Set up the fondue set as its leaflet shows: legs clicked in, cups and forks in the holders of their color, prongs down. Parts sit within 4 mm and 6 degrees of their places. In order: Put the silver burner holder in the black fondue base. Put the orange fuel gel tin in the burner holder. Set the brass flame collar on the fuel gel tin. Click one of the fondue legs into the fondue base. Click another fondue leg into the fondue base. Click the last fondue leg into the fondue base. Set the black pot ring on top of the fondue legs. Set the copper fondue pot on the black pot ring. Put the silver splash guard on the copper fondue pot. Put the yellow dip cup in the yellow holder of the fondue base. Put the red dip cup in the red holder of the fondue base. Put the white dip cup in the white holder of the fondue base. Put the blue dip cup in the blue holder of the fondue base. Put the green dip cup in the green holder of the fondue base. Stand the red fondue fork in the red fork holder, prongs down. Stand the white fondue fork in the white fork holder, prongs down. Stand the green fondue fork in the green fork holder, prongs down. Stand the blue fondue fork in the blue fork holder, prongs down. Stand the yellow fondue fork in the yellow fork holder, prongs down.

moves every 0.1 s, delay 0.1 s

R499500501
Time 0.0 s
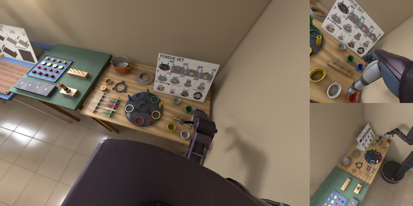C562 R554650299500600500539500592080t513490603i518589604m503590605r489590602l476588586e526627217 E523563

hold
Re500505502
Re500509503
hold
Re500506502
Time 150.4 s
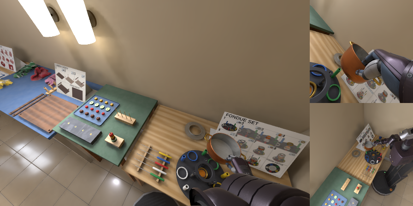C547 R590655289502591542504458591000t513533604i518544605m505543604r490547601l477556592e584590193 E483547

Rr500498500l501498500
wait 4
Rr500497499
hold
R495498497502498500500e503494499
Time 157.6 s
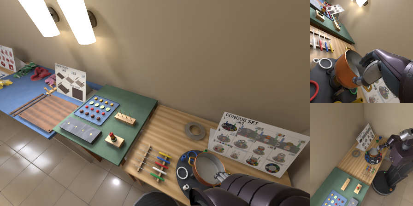C547 R574660268494592539471461588040t512513604i517566605m503565605r490566602l478568591e563592181 E483547

hold
Rt500498501i501503501m500502501r500499500
Rt500491501i501511501m500508501r500487495l500494500
Rt500483500i502518500m501516501r501472481l503476493
Rt500480499i502518499m502521500r501470464l505465476
Rt500484498m502517499r500480462l504472463
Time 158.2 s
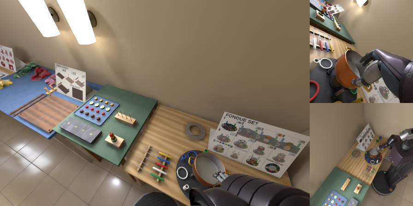C547 R574659268494592538471462588057t512505605i518576606m503572606r491553596l478560591e564591181 E483547

Ri501506499r500493475l502487468
Rr501500488l500499481
Rl501500495
R499498502t500505501i500495501m500494500r501501496l500501497e496503499
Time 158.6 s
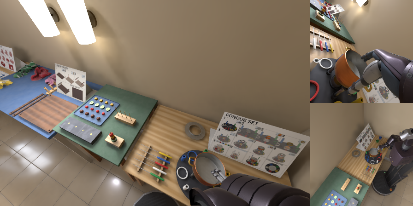C547 R574659268494592538471462588080t512489603i520588605m505589605r491533559l482532553e564592181 E483547

R500487506499502500500t500512501i500488500m500488500e492502498
R501477512498504500500t500513501i500489500m500488500e493501497
R504473525496506499500t500512500i500493499m500489500e511498504
R508476538495507499500t500505500m500495500e530501514
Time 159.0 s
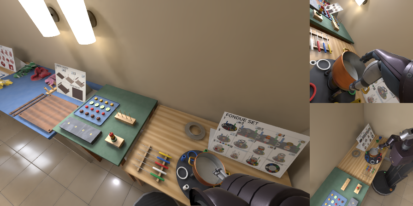C547 R574657269494592538473462588070t512497604i520579607m505581605r492534556l482533551e562592181 E483547

R510481550496507500500t500505500i500498500e533513525
R511486554496508500500t501515499i500491500m500493499r500500498l500500498
R511490554496509500500t500505500i500498500m500498500r500499500l500500499
R511491552495509499500t500498500
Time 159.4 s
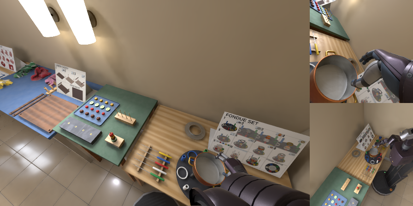C547 R578648286498595532481468593052t513508604i520573605m505573605r492534555l482533550e572597189 E483547

R510493546496508500500i500503500e499543546
R508495539497507500500i500501500e497535543
R503499527497505500500m500501500
R498502515498504500500
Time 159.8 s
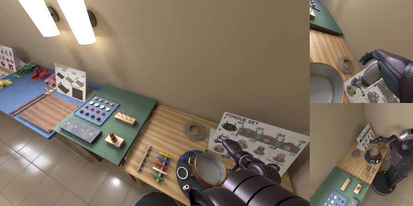C547 R583645302501596527490473596052t512507604i520573605m505572605r492533555l482533549e572613205 E483547

R494504501498503500500
R492504493
R494502493499501499500
R497501497
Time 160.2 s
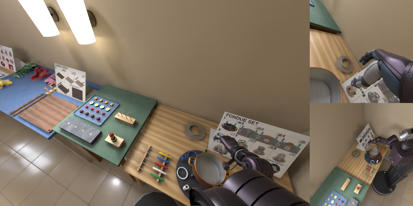C547 R582646306502597524495476597054t512506604i520573605m505573605r492533555l482533549e569617209 E483547

hold
hold
hold
R498500500
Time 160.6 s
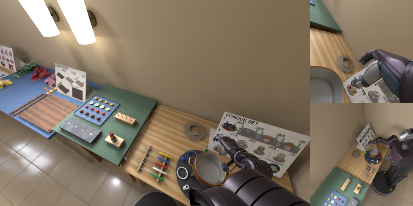C547 R582647305503597524496476597054t512506604i520573605m505573605r492533555l482533549e569617208 E483547

hold
R498501500
hold
hold
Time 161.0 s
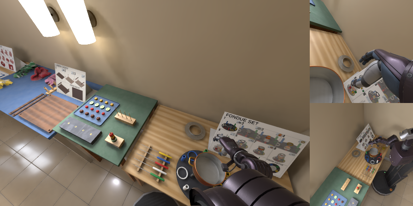C547 R582647305503597524495476597054t512506604i520573605m505573605r492533555l482533549e568617208 E483547

hold
B499499501
B494495509
B484486523
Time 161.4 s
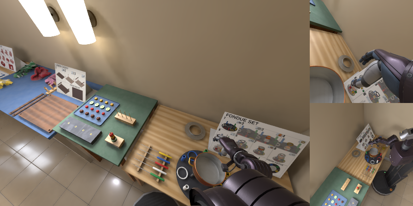C547 R582647305503597524495476597054t512506604i520573605m505573605r492533555l482533549e568617208 E483547

B473476540
B464466554
B459460563
B456457568
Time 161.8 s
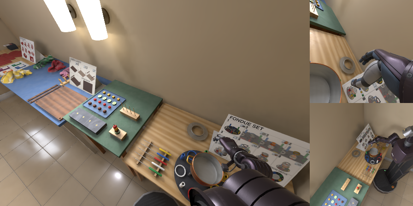C547 R582647305503597524495477597054t512506604i520573605m505573605r492533555l482533549e567617208 E483547

R499500501 B456458567
B460462560
B467469549
R497500502500500500500 B478480534
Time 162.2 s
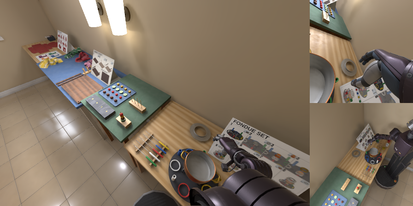C547 R581647306502597524496476597054t512506604i520573605m505573605r492533555l482533549e565617209 E483547

B489490518
hold
R495499502
hold
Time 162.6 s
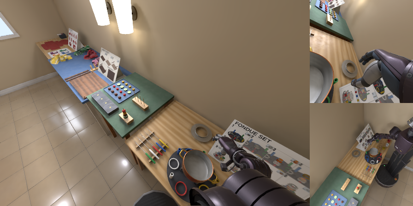C547 R581647306502597524496476597054t512506604i520573605m505573605r492533555l482533549e568618209 E483547

hold
hold
hold
hold
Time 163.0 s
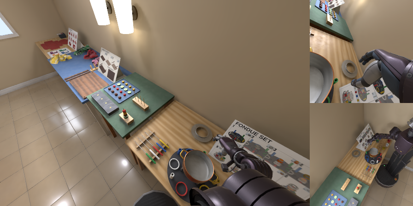C547 R582647305502597524496476597054t512506604i520573605m505573605r492533555l482533549e568617208 E483547

hold
R500506510499501500500
R503514519498503500500
R506525531497505500500
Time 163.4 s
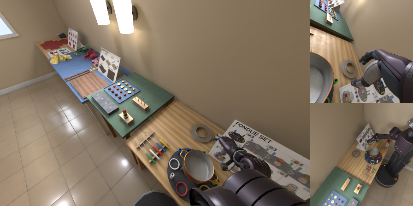C547 R582648307502597523496477597054t512506604i520573605m505573605r492533555l482533549e568618209 E483547

R507534538496507501500e494520541
R507540541496508501500e486522547
R507542541496508501500e480521550
R506543540496508500500
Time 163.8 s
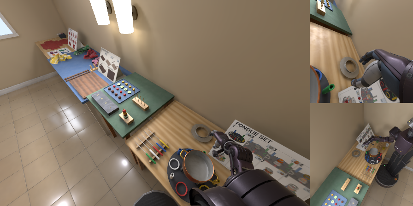C547 R585660319503598519504481598054t512506604i520573605m505573605r492533555l482533549e566625224 E483547

R506543539496508500500
R507543536496508501500
R507543533496508501500e486503550
R505541526497507501500e487501544
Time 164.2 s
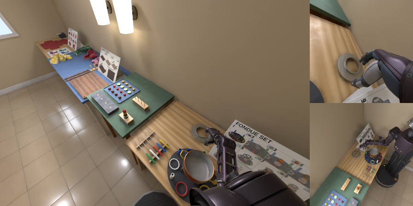C547 R589679335502599512516488598054t512506604i520573605m505573605r492533555l482533549e560630244 E483547

R502537519498506500500
R501528510498504500500
R500519504
R500509501
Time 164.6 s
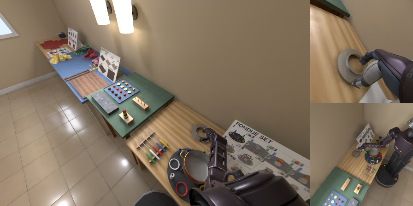C547 R590692341502600509523491597054t512506604i520573605m505573605r492533555l482533549e557630258 E483547

R499503500500501499500
hold
hold
hold
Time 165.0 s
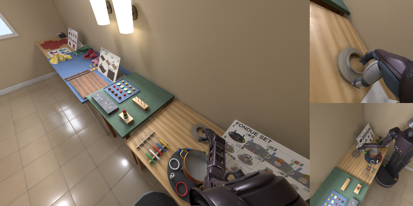C547 R590693342503600508524491597054t512506604i520573605m505573605r492533555l482533549e556630260 E483547

hold
hold
R500500499
hold
hold
R500499500
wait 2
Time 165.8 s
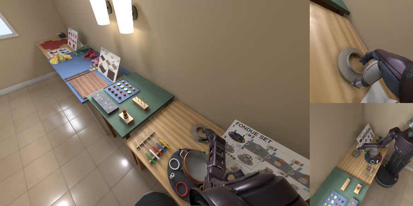C547 R590694342503600508524491597054t512506604i520573605m505573605r492533555l482533549e556630259 E483547

R499512499500500501500
R500524499
R500527499
R500520499
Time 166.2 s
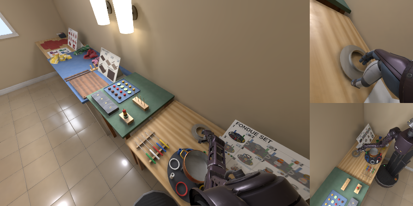C547 R590699342501600508524491597054t512506604i520573605m505573605r492533555l482533549e558629262 E483547

R499510499
hold
hold
hold
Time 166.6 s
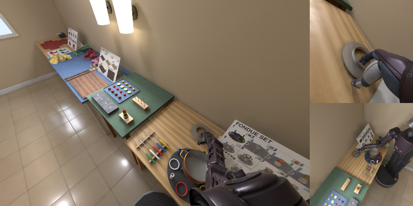C547 R590703341502600508524491597054t512506604i520573605m505573605r492533555l482533549e559628264 E483547

hold
Rt500505500i500495500m500495500
hold
Rt500505500m500495500
Rt500505500i500495500m500495500
Rt500504500i500495500m500495500
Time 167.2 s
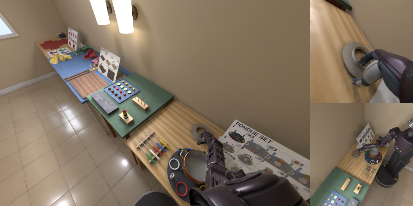C547 R590703341502600508524491597045t513510604i520568605m505568605r492533555l482533549e559628264 E483547

Rt500504500i500495500m500495500
Rt500504500i500495500m500495500
Rt500504500i500495500m500495500
Rt500504500i500495500m499500500
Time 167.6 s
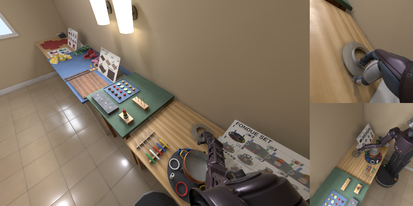C547 R590703341502600508524491597035t513515604i520563605m505563605r492533555l482533549e559628264 E483547

Rt500499500i500494500m500501500
Rt500506499i500497499m500497499
Rt501513497i499494498m500493498r500500498l501500498
R499497500500499500500t501514497m500493498
R498485500500495500500t501509498i499496499m500496499r500500497
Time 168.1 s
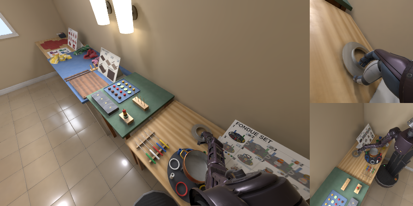C547 R590703341502600508524491597030t513517604i520559605m505560605r492533555l482533549e559628264 E483547

R497471499500490500500t501507499l500500498
R492459497501485500500t501510498i500495499m500494499r500500498
R485454493501481500500t501511498i500494499m500493498r500500498l500500498
R476456490501479500500t501509498i500494499m500494499r500500498l500500498
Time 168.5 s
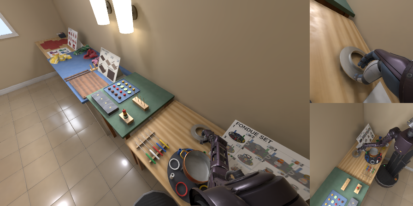C547 R589694341501600508513492599019t513524603i519556604m505557604r492533552l482533547e560629258 E483547

R471460489500479500500t500508498i500494499m500495499r500500498
R466465487500479500500t499496503i501500502m500499502r499501505l500499505
R474477490500485501500t499495503i501500502m500499502
R486491495500492501500t499496503i500499502m500498502
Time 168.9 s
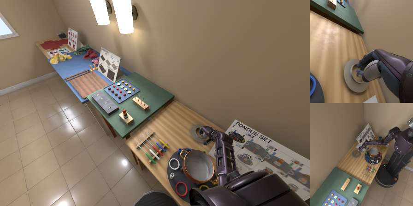C547 R581680338499600509489491599004t514533601i519550603m505551603r492533550l482533545e564629249 E483547

Rt500502501i500495500m500496500
Rt500504500i500494500m500495500
Rt500505500i500494500m500495500
Rt500505500i500494500m500495500
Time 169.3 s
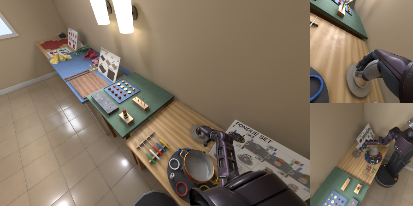C547 R576676336498600509479491597006t513529605i520548606m505549605r491534556l482532550e565629247 E483547

R498499500t500504500m500495500
R495498503502499501500t500502499m500499499
R489495508504496502500t501509497i498495498m499496498r500500499l500501499e503499503
R482492514507494504500t501516494i497492497m499493496r500500497l501500498e507497505
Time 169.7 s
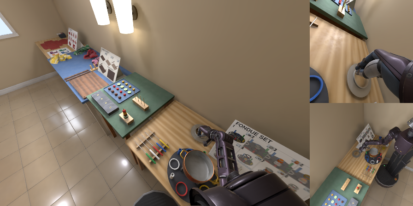C547 R576676336497600509479491597000t513534605i520543606m505543605r491534556l482532550e565629247 E483547

R476489519510492506500t502518493i497491496m499491496e509496507
R470487522513491508500t501508497i499495498m500496499l501500498e510495508
R467484524514491510500t501502499i500497499m500499500r500500498l501500498e512494510
R465482524515491511500t500501499i500498499r500500498l500500498e514493511
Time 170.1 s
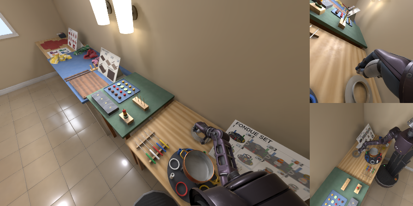C547 R567672344489597521470477593000t512538604i519542605m504541604r491534553l483533548e567627249 E483547

R466481523515493512500m500499499r500500498l500500498e515492512
R469483520513496513500r500501498l500501499e516491512
R475486518511499513500r500501499e517489513
R483492515508503512500e517488513
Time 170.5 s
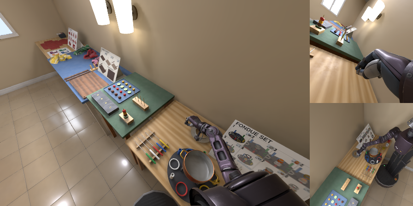C547 R555666352474590535466458584000t513536604i520542605m505542605r491534551l482533546e573624254 E483547

R493499513504507510500e517487513
R502507510500511508500e517486513
R512515506496514504500e516486512
R521524501492516501500e516485511
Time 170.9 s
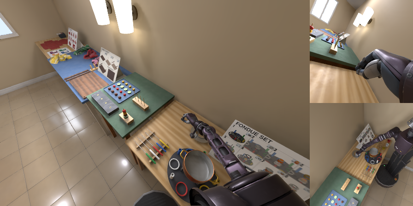C547 R550664358464582545478446581000t513536604i520542605m505542605r492535551l482534546e580619259 E483547

R530530496488517498500
R537534490485518495500
R541535484484518493500e515485508
R543534479483517491500e512487505
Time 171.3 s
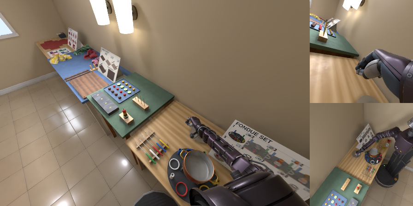C547 R561675358474588540499458591000t513536604i520542605m505542605r492535551l482534546e586613263 E483547

R543532475482515490500e511489505
R541526475483513490500e511487506
R536521476485511491500e509489505
R529516478487509493500
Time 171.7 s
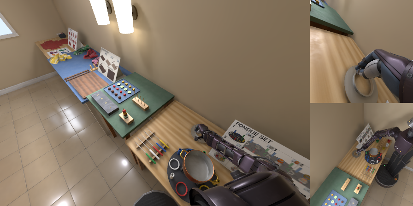C547 R579688348492597523515479597000t513536604i520542605m505542605r492535551l482534546e590609265 E483547

R521511482490507495500
R513506489494505496500
R505503495
hold
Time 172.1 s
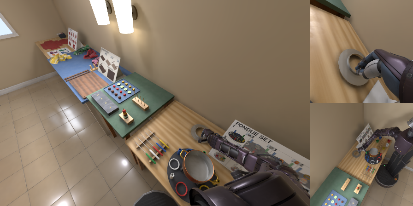C547 R588693341501600509523491597000t513536604i520542605m505542605r492535551l482534546e593606266 E483547

hold
R499499500
hold
Rt500502500i500499500m501500500
Rt500491502i502509502m501511502r500500502l500500501
Rt499477502i501523502m501521502r500500503l500500502
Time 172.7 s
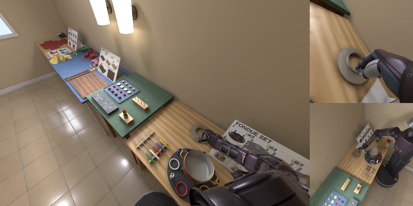C547 R589694341502600509524491597000t513536604i520542605m505542605r492535551l482534546e592606266 E483547

Rt499471500i500529500m500528500l500500503
Ri499519499m499522499l500500501
Rt501488499i498512498r500500502l500500501
Ri499505499l500500501
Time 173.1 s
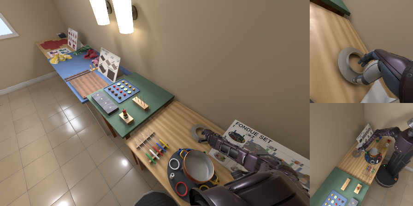C547 R589694341502600509524491597044t512511605i521568607m506568606r492535553l482534549e593606266 E483547

hold
Rr500499501
Rl500499501
R499504499
R499516499
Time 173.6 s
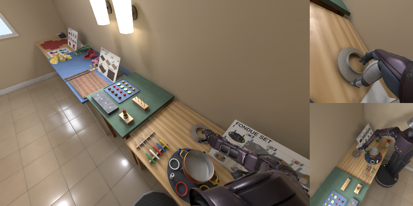C547 R589694341502600509524491597054t513506605i520572606m505573605r492534555l482534549e593606266 E483547

R499525499499500500500
R499524499
R499517499
R499508499
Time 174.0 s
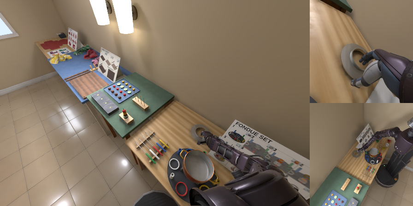C547 R589701340502600508524492597054t513506605i520572606m505573605r492534556l482533550e587611267 E483547

R499502500
hold
hold
R499500500t500503500i500496500m500495500
hold
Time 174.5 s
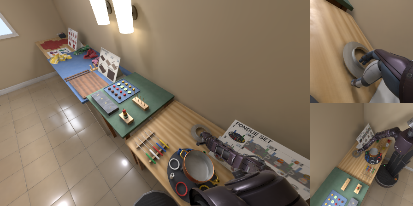C547 R589703340502600508524492597054t513506605i520572606m505573605r492534556l482533550e584613268 E483547

Rt500503500i500496500m500495500
R499500499t500503500i500496500m500495500
Rt500503500i500495500m500495500
Rt500504500i500495500m500495500
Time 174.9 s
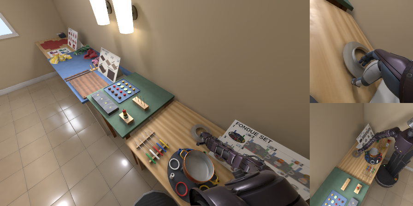C547 R589704340502600508524492597046t513509605i520568606m505567605r492534556l482533550e584613268 E483547

Rt500504500i500495500m500495500
Rt500504500i500494500m500495500
Rt500505500i500494500m501500500
Rt500505500i500494500
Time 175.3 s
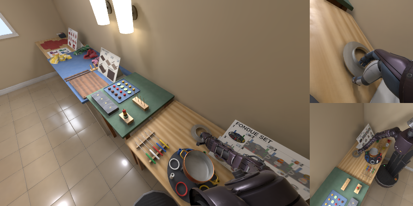C547 R589704340502600508524492597037t513513605i520563606m505562605r492534556l482533550e584613268 E483547

Rt500502500i500498500m500499500
Rt500508499i499495499m500494499r500500499l501500499
Rt501515497i499492498m499491498r500500497l501500498
Rt501519495i499490497m500491497
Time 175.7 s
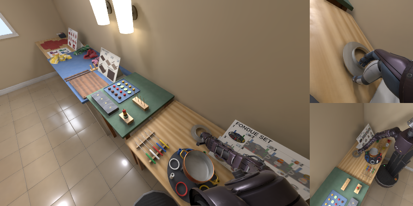C547 R589704340502600508524492597032t513515605i520560606m505561605r492533555l482533550e584613268 E483547

Ri499490497l501500498
R500497500t501519495i499488497m500490497r500500498l501500498
R499494500r500500498
R499490500r500500498l500500498
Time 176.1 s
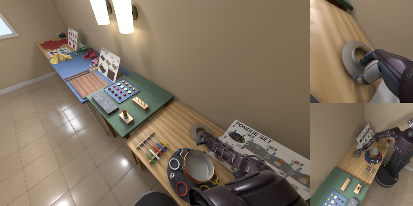C547 R589703340502600508524492597024t512520604i520556605m506557605r492533552l483533547e584613268 E483547

R499488500i499491498r500500498l500500498
R500487500i499492498r500500498
R499488499
R499491499r500501498l500501498
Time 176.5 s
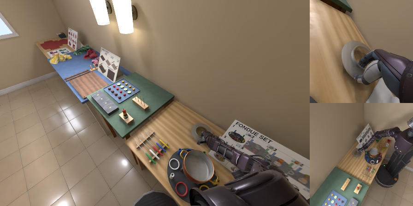C547 R589699340502600508524492597024t512519604i520556605m506557605r492533550l482533545e588610267 E483547

R499495500
hold
R499499500
Rr500501499l500501499
R499497499
R500489500
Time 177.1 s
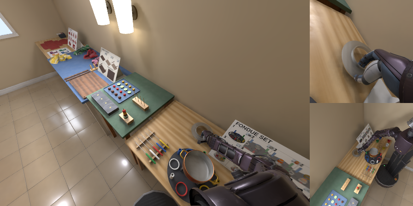C547 R589697340502600508524492597024t512519604i520556605m506557605r492534548l482534543e590609266 E483547

R500481500501500500500
R499479500r499501499
R499483499
R499490500
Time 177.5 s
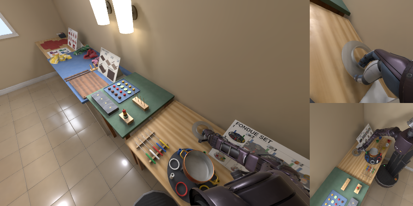C547 R589692340502600508524492597024t512519604i520556605m506557605r492535547l482535543e594605265 E483547

hold
R498499500
hold
hold
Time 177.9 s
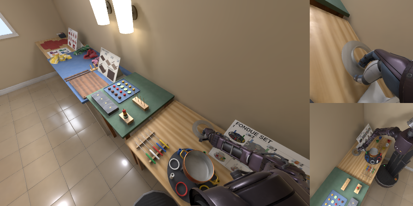C547 R589690340502600508524492597024t512519604i520556605m506557605r491536547l482535543e595603265 E483547

hold
R497484499500494500500
R494468499499489500500
R487455498499484500500
R477453495499482501500
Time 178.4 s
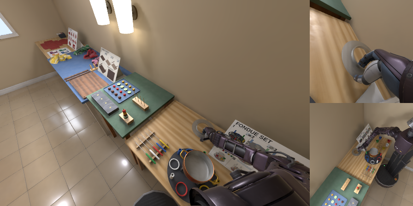C547 R588687340501600508520492598024t512519604i520556605m506557605r491536547l482535543e599598265 E483547

R466456493499481501500
R458462491498481501500
R452468491498480501500
R450473491498480501500
